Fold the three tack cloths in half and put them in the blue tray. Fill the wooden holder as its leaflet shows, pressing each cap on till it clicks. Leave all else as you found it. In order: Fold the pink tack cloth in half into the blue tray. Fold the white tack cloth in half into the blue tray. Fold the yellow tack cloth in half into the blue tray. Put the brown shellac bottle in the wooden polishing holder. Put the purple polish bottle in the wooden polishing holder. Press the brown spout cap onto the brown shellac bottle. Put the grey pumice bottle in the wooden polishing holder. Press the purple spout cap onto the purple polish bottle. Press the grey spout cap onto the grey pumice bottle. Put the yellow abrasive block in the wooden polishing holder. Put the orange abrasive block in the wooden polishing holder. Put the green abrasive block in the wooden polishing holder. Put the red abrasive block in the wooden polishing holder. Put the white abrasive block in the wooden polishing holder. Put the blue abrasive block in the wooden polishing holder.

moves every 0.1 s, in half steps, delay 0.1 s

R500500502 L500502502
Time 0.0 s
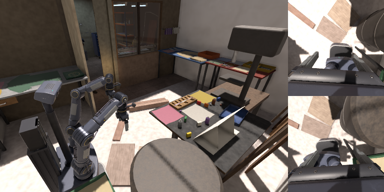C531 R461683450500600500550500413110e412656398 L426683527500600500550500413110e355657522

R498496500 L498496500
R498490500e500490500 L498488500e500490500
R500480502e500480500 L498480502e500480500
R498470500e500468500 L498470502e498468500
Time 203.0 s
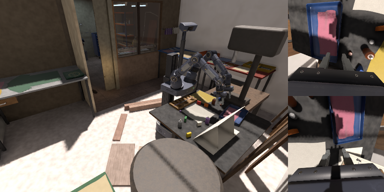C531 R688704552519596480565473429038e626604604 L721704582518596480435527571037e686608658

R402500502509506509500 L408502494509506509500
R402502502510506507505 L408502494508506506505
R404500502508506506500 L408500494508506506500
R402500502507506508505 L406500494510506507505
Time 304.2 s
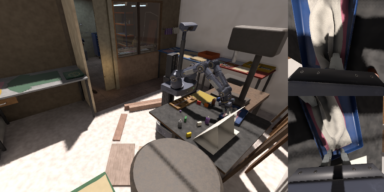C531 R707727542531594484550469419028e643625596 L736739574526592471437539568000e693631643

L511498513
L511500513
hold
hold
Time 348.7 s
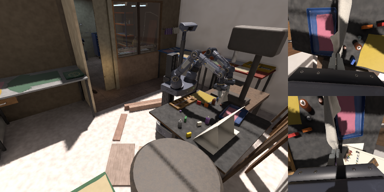C531 R689688557512598485565481427002e632600618 L724688587513598486435519574003e690604665

R574504497494496494500 L572504502494496494500
R570512474487498489500 L567512478487496489500
R561520450481500483500 L561520452481498483500
R560524436477500479500 L560526438477500479500
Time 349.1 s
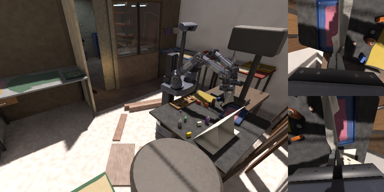C531 R704691552519596478565470430002e640606616 L738691582520596478435530570003e695608662

R558524433477498479500e533540478 L558524433477500479500
R558524435477498481500 L558524435477500481500
R554526437479500481500 L556526437479500481500
R554526437481500481500 L556528439481500481500
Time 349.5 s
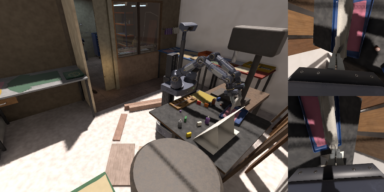C531 R715696539531589466561454435002e645612613 L749696570531589466440546565002e697614657

R552524439481500483500 L552524441481500483500
R545518447485500487500 L547516449485500487500
R541508456491500491500 L541508456489500491500
R537504458493500492500 L537504458492500494500
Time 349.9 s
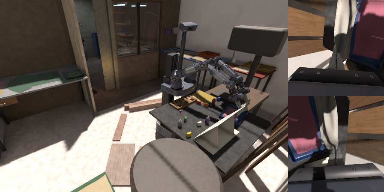C531 R727701527540580456555440441002e651626605 L761701558541580456446560559002e701627648

R537504458492500494500 L537504458492500494500
R537504458492500494500 L537504458492500494500
R534506462492500494500 L534506462492500494500
R519516477 L521516479
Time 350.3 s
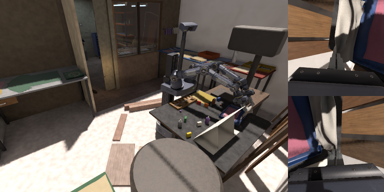C531 R734702518543577453552436444002e654635601 L768702550544576453448564556002e704637645

R506526492 L506528494
R500530502498500498500 L498530500
R498534502 L498534502
R498534500 L500534502
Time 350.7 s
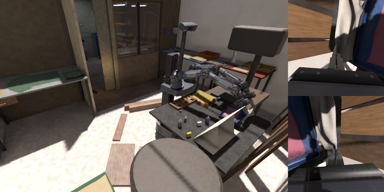C531 R736709516545575451551434445002e656643598 L770709547545575452449566555002e706647642

R500532500 L500534502
R500520502 L500518502
hold
hold
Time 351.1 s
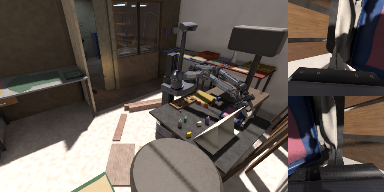C531 R736713516545575451551434445002e656646598 L771713547545575452449566555002e706650642

hold
hold
hold
L496498504
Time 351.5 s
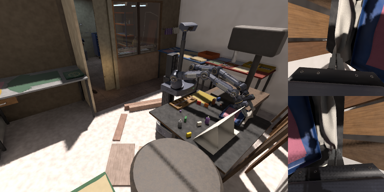C531 R736713516545575451551434445002e656646598 L771713547545575452449566555002e706650642

hold
hold
hold
hold
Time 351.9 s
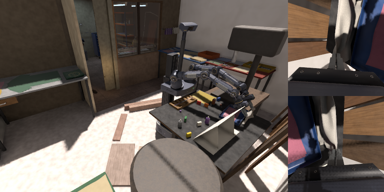C531 R736713516545575451551434445002e656646598 L770713547545575452449566555002e706649642

hold
hold
hold
R489510511502500502500 L489510511
R481522521504500504500 L481522521502500502500
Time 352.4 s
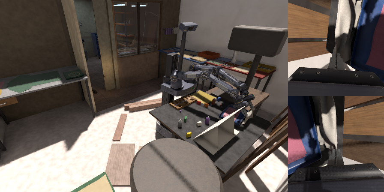C531 R736714517544575452551434445002e656645598 L770714548544575452449566555002e706648642

R472528530 L474528530504500504500
R468528536504500504500e503474518 L470528536506500504500
R463530540506500504500 L463530542506500504500
R461530542506500504500 L459530544506500504500
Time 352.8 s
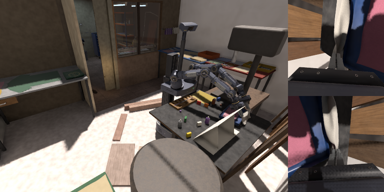C531 R731720522542578454553437443002e656640600 L765720553543578454447563557002e704643643

R457534543506500506500 L457530543506500506500e480472501
R459532548508500506500 L457532545508500506500
R461530544508500506500 L461530544506500506500
R461530542506500506500 L461532544506500504500
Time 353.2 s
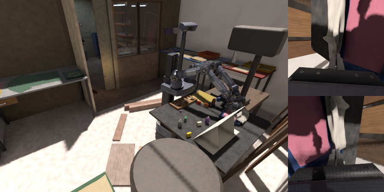C531 R721728532539582458556443440002e655633603 L755728563539582458444557560002e699634644

R463526540506500506500 L465526540506500504500
R464524538506500506500 L466524538508500506500
R468522536506500504500 L468522536508500506500
R472518532506500504500 L470518532506500506500
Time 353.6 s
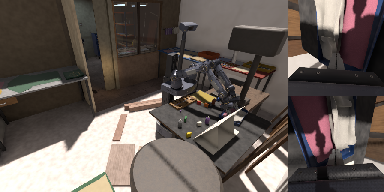C531 R714733540536585461558447438002e654629605 L748733571535585461442552562002e696631644

R479512523506500504500 L478512525506500504500
R483510517504500504500 L483508517
R487508513504500504500 L487508513504500502500
R489508513 L487508513
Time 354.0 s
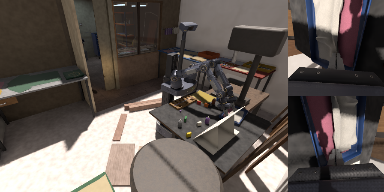C531 R711736543533587463559450437002e653628605 L745735575534587464441549564002e696630645

R493502510 L493504510502500502500
R496500504
hold
hold
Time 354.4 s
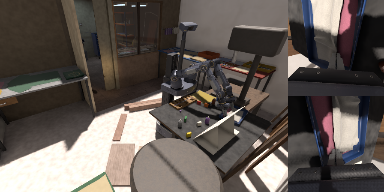C531 R710737545533587464560452436002e653628605 L744736576533588465440548564002e696629645

hold
hold
hold
L500498500
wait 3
R498496502500500500507 L498498502500500500510
R498496502500500500515 L498498502500500500516
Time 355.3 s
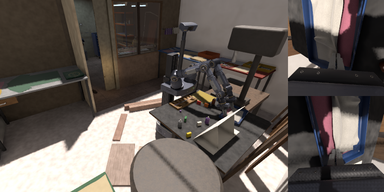C531 R710737545533588464560452436002e653628605 L744736576533588465440548564002e696630645

R500496502 L500496502
R500496502 L500496502
R498494502 L498494502
hold
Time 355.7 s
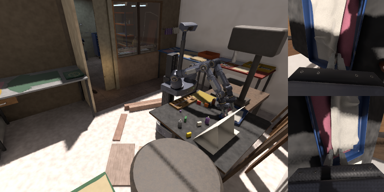C531 R710736545533588464560452436017e653628606 L744736576533588465440548564014e696629645

R498494504 L498494504
R498494506 L498492506
R494484508 L494484508
R489474511502500502500 L489474511500500502500
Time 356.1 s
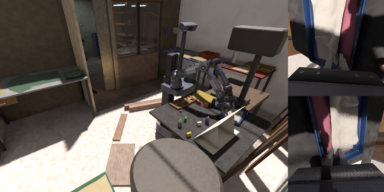C531 R709735545533588464560452436017e652626606 L744735576533588465440548564018e695628646

R487468513 L487468513502500502500
R487466513502500502500 L487466515502500502500
R489456511504500502500 L489456511504500502500
R491444509504500504500e489470521 L491446509504500504500
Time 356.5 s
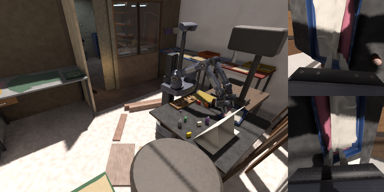C531 R707729548531589466560453435017e649620609 L741729579531589466440546565018e694621649

R496460508 L496460506
L498484504
hold
R498498500
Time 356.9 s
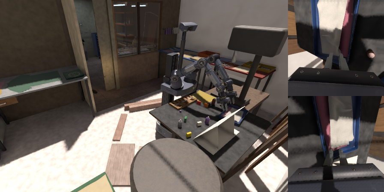C531 R706722549530589467561455435017e649617611 L741722580530590467439544566018e694618652

hold
hold
R525512484496500496492 L517512479496500496491
R550526467492500494483 L537526454492500494482
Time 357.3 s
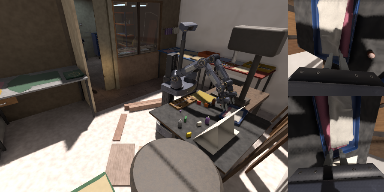C531 R706722548530589467561455435017e649619611 L741722579530589467439545566018e695620651

R563536458493500492500 L548536441491500491500
R561532460491500491500 L545532445491500491500
R550528469491500491500 L535528458491500491500
R537526478493500492500 L526526470493500492500
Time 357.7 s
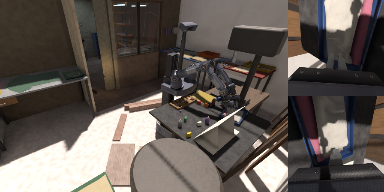C531 R718729540534586462559449437000e655629607 L749729569534586462441551563005e698630645

R531526484493500492500 L524524475493500492500
R529526484492500494500 L521526477492500494500
R521522489494500496500 L515522485494500496500
R508514497 L506514494
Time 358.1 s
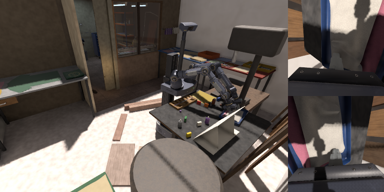C531 R725735536539582458556443440000e659639606 L755735563539582458444557560000e699639642

R500512500 L502510500
R500512500 L500512500
R500508500 L500508500
hold
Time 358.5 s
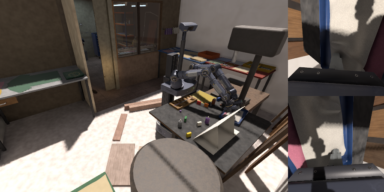C531 R727738535539581457555442441000e660642605 L756738561540581457445558560000e700643641

hold
hold
L504502506
L509502511
L513500515
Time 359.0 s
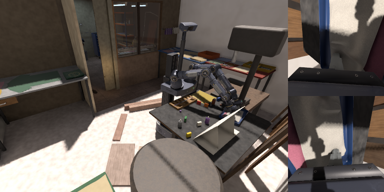C531 R727738535539581457555442441000e660642605 L756738562540581457445558560000e700643641

L513500517
L513502517
L513502515
L513502515
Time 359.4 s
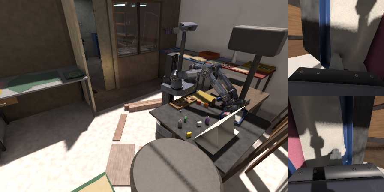C531 R727738535539581457555442441000e660642605 L759738564540581457445559559000e702642642

L513502515
hold
hold
L502502506
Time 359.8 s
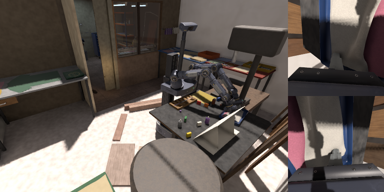C531 R727738535540581457555441441000e660642605 L761738566539581457445559559000e704642643

hold
R496498500 L502498506
R496480502 L498480506
R492458505500500500510 L492458505502500500510
R477440517504500502508 L471440512504500502508
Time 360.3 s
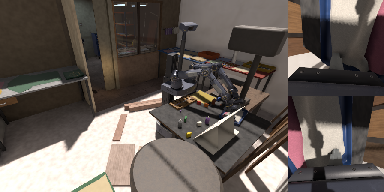C531 R727736535539581457555442441000e660641605 L761736567539581457445558560000e704640644

R460440528506500506511 L455440521506500506511
R452440533507500508500 L446440527508500506500e471440518
R450444533509500509507 L446442529509500509507e471444518
R450444537511500511500 L446444533511500511500
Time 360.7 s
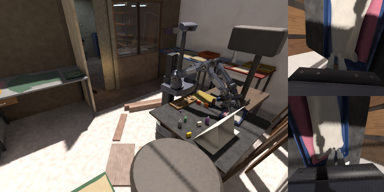C531 R718722541535585461558448438006e653625609 L751722572535585462442552563017e698625648

R451450543513500513516e474448524 L449450539513500513505
R451452547515500513500e476452529 L449452545515500513500
R451450547515500513506e472454524 L449452547515500513506
R451450545515500515500 L449452545515500513500
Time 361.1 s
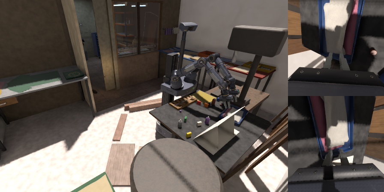C531 R709713549529591469562458434027e648616613 L742713579529591469438542567027e695616654

R449450545515502515505 L449450545515500515505
R451454545515500513500 L449452543515500515500
R451456549513500513504 L451456547515500513505
R454468563511502513500 L456468561513502511500
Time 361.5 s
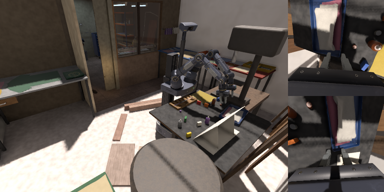C531 R697702560519596480565473429037e639604619 L730702589518596480435527571038e692606663

R459484580509504511505 L463484578509504509504
R463496588509504509500 L469494586507504508500
R462496590510504507504e479474545 L471496586507504508505
R461496586510504507500 L469496582510504507500
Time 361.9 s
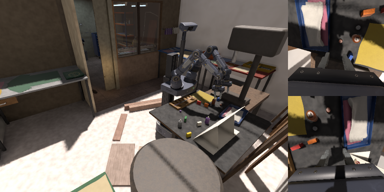C531 R690700575513598485565481427046e635599625 L724700604512598485435519574047e692600671

R461496588510504507505 L469496584510504507504
R461496588507504508500 L469496586510504507500
R460496590507504508504 L469496586510504507504
R461496588509504509500 L469496584510504507500
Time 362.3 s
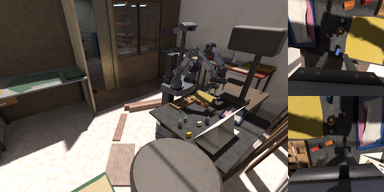C531 R681700595506599491563489423055e627593636 L716700623507599492437510577055e691592686

R463496588510504507500e472484538 L469496584510504507503e493480554
R464498592508504504500 L469498586508504506500e490482558
R466500594506504504504 L466498588e492482564
R466500592504504504500 L466500590504502504500e494484568
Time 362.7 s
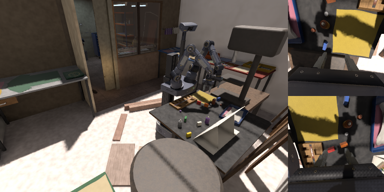C531 R674699611503600496561495421059e622590643 L711699639503600496439505579058e690589695

R466502594504502502503 L466502590504504504504
R468502592504502502500 L466502588506504502500
R471506584504502502500 L469506582
R481524555 L483524555504502502500
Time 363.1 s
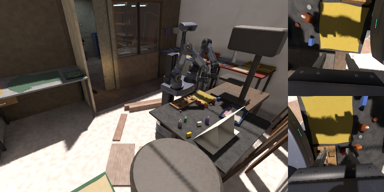C531 R668700631501600498560498420062e615587651 L704700657501600499440501580062e688587710

R491542521 L497542524502500502500
R498534500 L504534502
hold
R498500502500500500500
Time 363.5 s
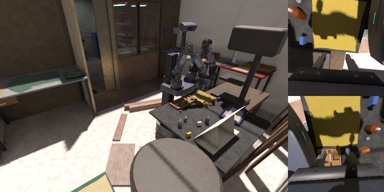C531 R666707635500600499560499420062e618588653 L704706662500600500440500580062e689587710

hold
hold
hold
R498500498
L498498498
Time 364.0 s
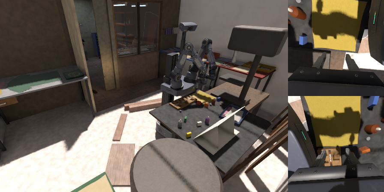C531 R666706635500600499560499420062e618588653 L703706662500600500440500580062e689587710

hold
hold
hold
R496526498 L498526500
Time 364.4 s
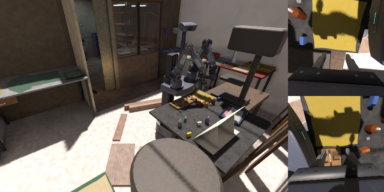C531 R666707635500600499560499420062e618588653 L703706662500600500440500580062e689587710

R496554496e548520497 L498554498
R496570494e562528494 L498570498
R496566494e561528488 L498566498
R496566496e561530482 L496566498
